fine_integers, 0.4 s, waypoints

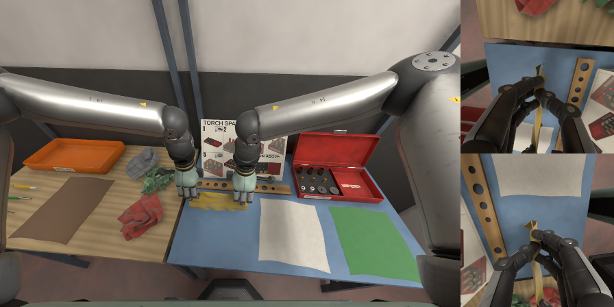R 422 -45 156, -9 0 -100, -99 8 9, 0, tips 0 -6 146, 23 0 145, 0 10 149, -23 -1 146. L 439 144 157, -8 1 -100, 99 -9 -8, 0, tips 0 6 146, 23 1 146, 0 -11 149, -23 -1 146. Base. Head 0 45. Camera 137 1 672, 70 0 -71, 0 -100 0
42159,-4450,15581,20839,-22657,-946,0,0,-645,14640,2303,17,14506,0,1047,14909,-2303,-87,14593,43898,14355,15671,-22685,-20776,832,0,0,638,14622,2303,128,14573,0,-1076,14859,-2303,-72,14572,0,0,0,2,7854

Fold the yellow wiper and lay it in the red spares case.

43254,-4558,15364,20897,-22705,-832,0,0,353,14155,2303,-37,14508,0,-96,14473,-2303,-249,14522,44987,14244,15437,-22746,-20822,725,0,0,-360,14134,2303,181,14505,0,44,14437,-2303,104,14479,0,2,-5,2,7852
